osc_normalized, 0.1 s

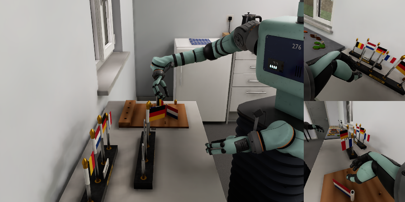R 300 -480 113, -27 63 -73, 92 40 0, 19, tips 13 24 105, 20 55 105, 5 56 106. L 392 30 146, 26 -87 -43, -96 -28 0, 13, tips 13 -27 104, 18 -52 105, 4 -52 105. Base. Camera 841 601 589, -37 -85 -38, -92 40 -1

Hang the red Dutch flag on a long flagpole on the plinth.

[-0.026, -0.035, -0.052, 0.011, 0.005, -0.065, 0.52, 0.000, 0.000, 0.000, 0.000, 0.000, 0.000, 0.000, 0.000, 0.000, -0.002, 0.000, 0.001, 0.000, 0.000, 0.000, 0.66, 0.000, 0.000, 0.000, 0.000, 0.000, 0.000, 0.000, 0.000, 0.000, 0.000, 0.000, 0.000]
